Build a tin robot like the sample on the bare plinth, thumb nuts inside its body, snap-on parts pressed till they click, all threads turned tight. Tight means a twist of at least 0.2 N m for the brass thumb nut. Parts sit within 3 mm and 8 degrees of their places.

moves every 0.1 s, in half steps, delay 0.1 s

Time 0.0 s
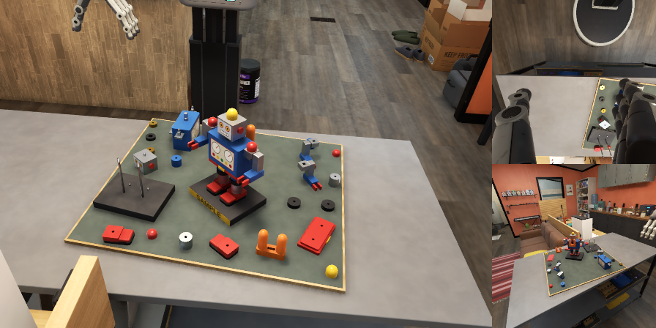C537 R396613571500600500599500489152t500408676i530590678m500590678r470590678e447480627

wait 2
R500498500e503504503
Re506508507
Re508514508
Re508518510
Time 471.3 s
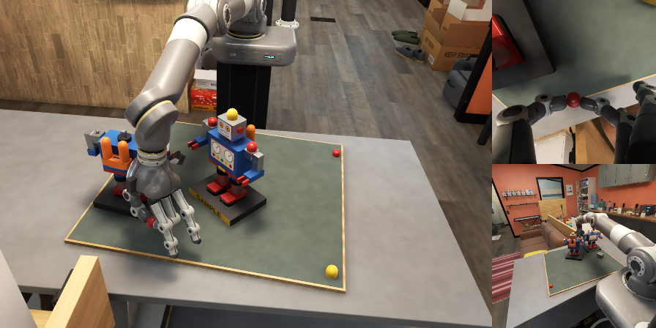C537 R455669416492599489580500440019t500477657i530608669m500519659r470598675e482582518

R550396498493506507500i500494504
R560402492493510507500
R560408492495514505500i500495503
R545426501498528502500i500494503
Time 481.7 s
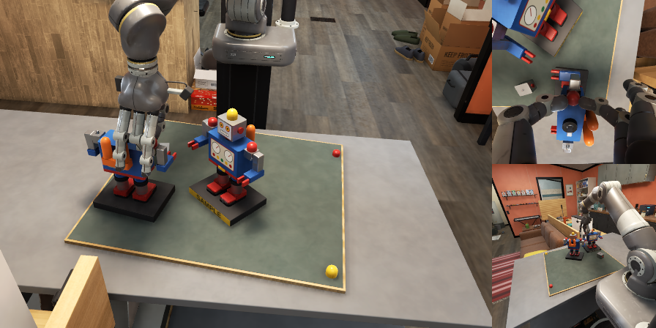C537 R453633444500600500476500403017t500478659i530596675m500518661r470594676e484543535

Rt500491500i500513493m500510500r500513493
Rt500494499i500517490m500508499r500517491
Ri500516490r500522487
R500500500i500514490
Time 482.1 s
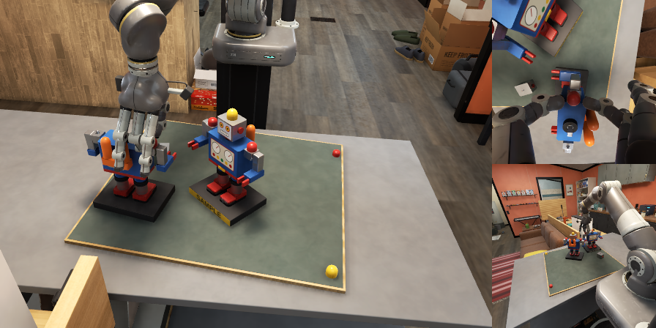C537 R453633444500600500476500403032t500471658i530606670m500526661r470604671e484543535

Ri500511492r500511493
Ri500508494r500508494
Ri500506496r500506495
hold
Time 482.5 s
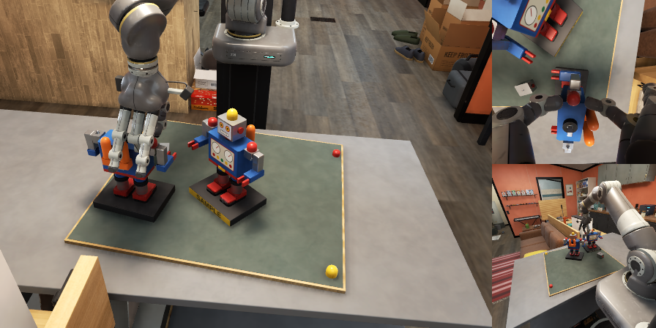C537 R453633444500600500476500403036t500469657i530621660m500528660r470622660e484543535

Ri500502498r500504496
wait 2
Rr500505496
R502498500
R507490503r500503497
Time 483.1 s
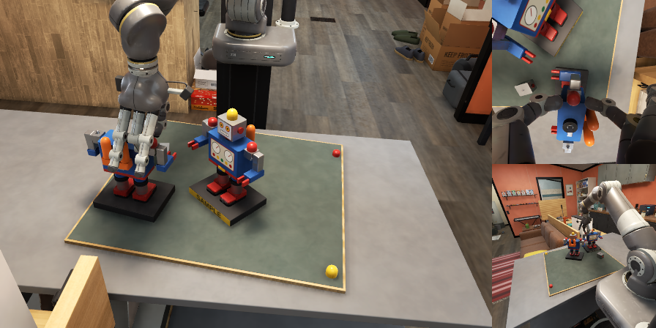C537 R453633444500600500476500403036t500469657i530624657m500528660r470622659e484543535

R515480506
R535466512
R556454521
R576444528
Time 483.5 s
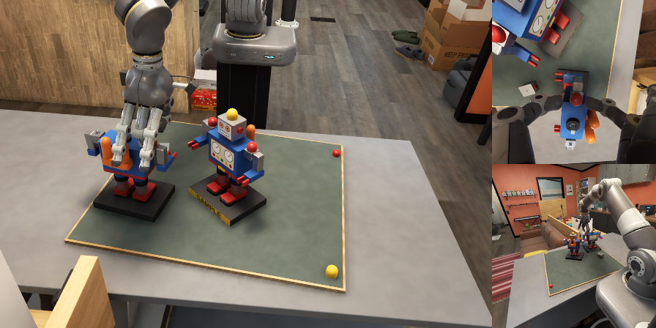C537 R457629445500600500476500403036t500469657i530624657m500528660r470625656e486540537

R590440532
R595440535
R597440534e534454547
R597444534
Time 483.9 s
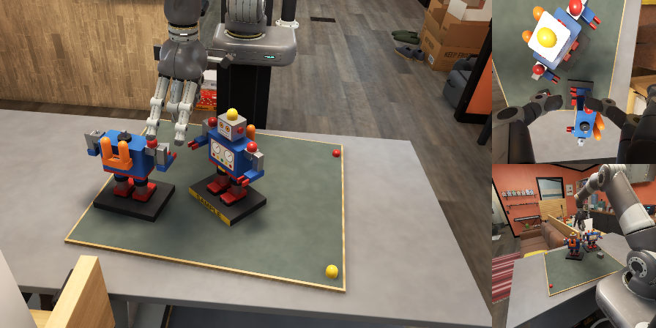C537 R476616452499600500476499403036t500469657i530624657m500528660r470625656e496527547

R595454537
R594476539
R592500541
R589528546
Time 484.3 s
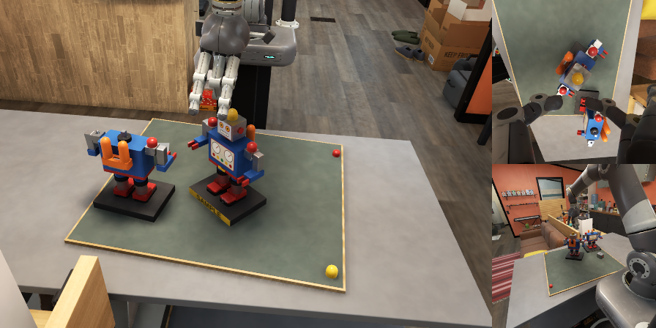C537 R497607460499600500476499403036t500469657i530624657m500528660r470625656e503519557

R587548548
R585558549
R586562551
R584564551
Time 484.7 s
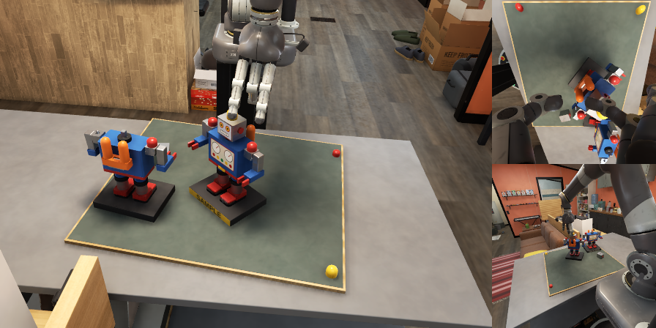C537 R517616470499600500476500403036t500469657i530624657m500528660r470625656e509515563

R584564553
R586564551
R586564551
R586564551
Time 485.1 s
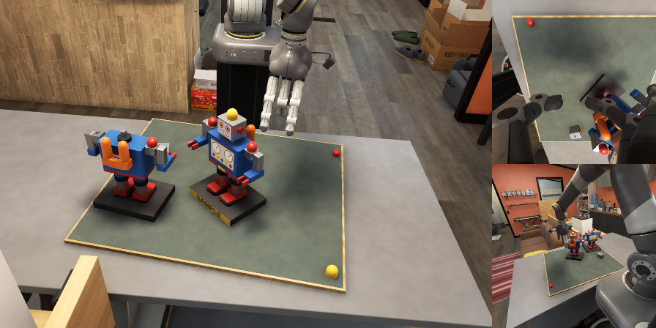C537 R535631482499600500476500403036t500469657i530624657m500528660r470625656e514514566

R586564551
R586564551
R586562551
R584562553
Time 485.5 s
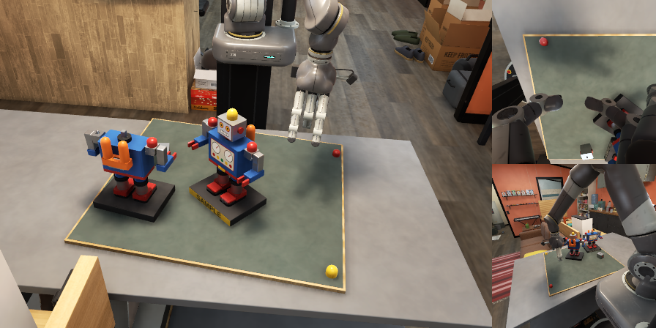C537 R554645493499600501476500403036t500469657i530624657m500528660r470625656e522516564

R584564551
R581568547
R574568542
R557566535
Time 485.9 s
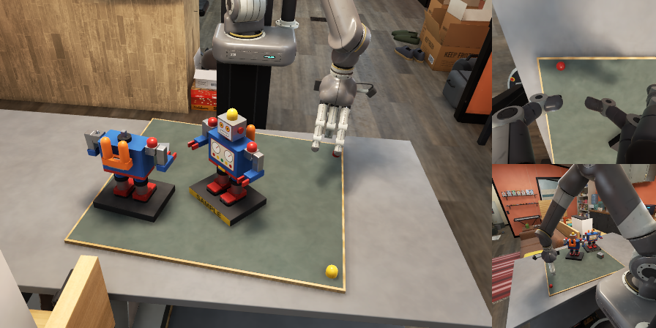C537 R573660504499600501476500403036t500469657i530624657m500528660r470625656e532521560

R539562526
R520548513
R509532505
R500516502
